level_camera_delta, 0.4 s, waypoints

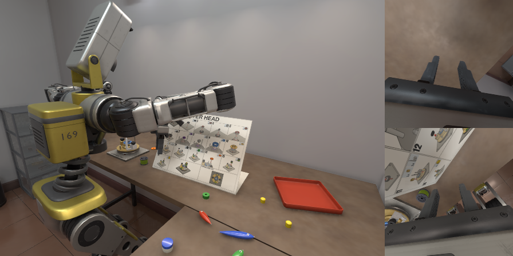R -145 339 813, -11 99 -3, 32 1 -95, 42. L -557 306 1284, 0 100 0, -94 0 35, 40. Base. Camera 453, 0 28 96, 100 -1 0

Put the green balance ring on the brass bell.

R606520397497487504500 L500500500500500500500 B500500500
